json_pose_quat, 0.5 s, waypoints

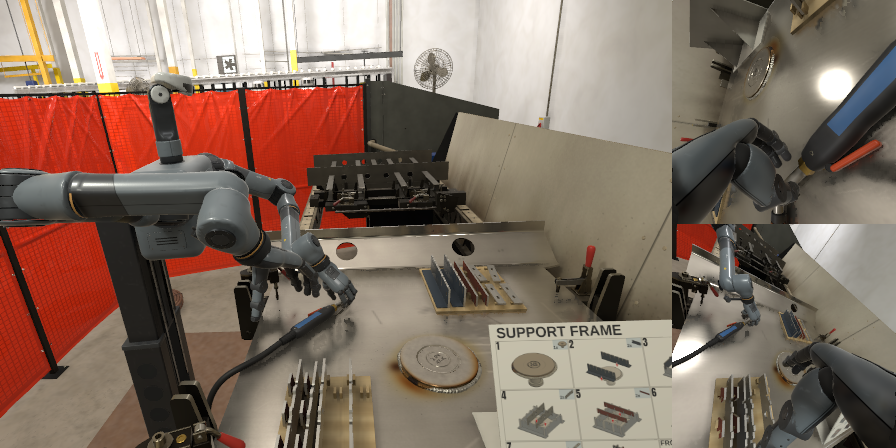R 358 -470 344, 0 0 -100, 72 70 0, 96, tips 17 -13 122, 29 106 123, 6 107 125, -18 107 121. L 503 -7 52, 15 38 -91, -71 69 17, 30, tips 17 -23 124, 26 -70 125, 6 -70 124, -15 -71 121. Base. Camera 423 -1101 714, 7 94 -34, 99 -10 -5
{"right": {"position": [0.358, -0.470, 0.344], "rotation": [0.002, -0.388, -0.922, 0.001], "gripper": 0.096, "thumb": [0.017, -0.013, 0.122], "index": [0.029, 0.106, 0.123], "middle": [0.006, 0.107, 0.125], "ring": [-0.018, 0.107, 0.121]}, "left": {"position": [0.503, -0.007, 0.052], "rotation": [0.145, -0.367, 0.906, 0.151], "gripper": 0.030, "thumb": [0.017, -0.023, 0.124], "index": [0.026, -0.070, 0.125], "middle": [0.006, -0.070, 0.124], "ring": [-0.015, -0.071, 0.121]}, "base": [0.000, 0.000, 0.000]}

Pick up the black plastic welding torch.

{"right": {"position": [0.358, -0.471, 0.345], "rotation": [0.004, -0.388, -0.922, 0.000]}, "left": {"position": [0.507, 0.002, 0.029], "rotation": [0.146, -0.363, 0.908, 0.150], "thumb": [0.017, -0.022, 0.124], "index": [0.025, -0.071, 0.125], "middle": [0.006, -0.070, 0.125]}, "base": [0.000, 0.000, 0.001]}
